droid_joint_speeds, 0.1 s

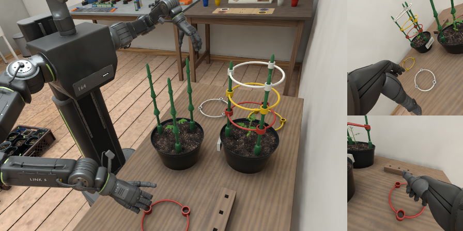R joints 64 60 -86 101 66 -30 54, 545 -189 99, -4 49 -87, 100 7 -1, 0, tips 55 80 67, 19 55 81, 4 56 85, -10 53 81, -25 47 69. L joints -66 58 96 139 90 -81 17, 296 416 312, 0 0 -100, -100 0 0, 81, tips 13 10 103, 18 -89 104, 3 -90 105, -11 -90 102, -24 -88 86. Torso joints 647. Base. Camera 943 -407 737, -55 56 -62, 77 63 -11

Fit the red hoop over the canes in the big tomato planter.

[-0.12, -0.07, 0.00, -0.11, -0.22, 0.04, 0.06, 1.00, 0.000, 0.000, 0.000, 0.000, 0.000, 0.000, 0.000, 0.000, 0.000, 0.000, 0.000, 0.000, 0.000, 0.000, 0.000, 0.00, 0.00, 0.00, 0.00, 0.00, 0.00, 0.00, 0.00, 0.000, 0.000, 0.000, 0.000, 0.000, 0.000, 0.000, 0.000, 0.000, 0.000, 0.000, 0.000, 0.000, 0.000, 0.000, 0.000, 0.000, 0.000, 0.00]
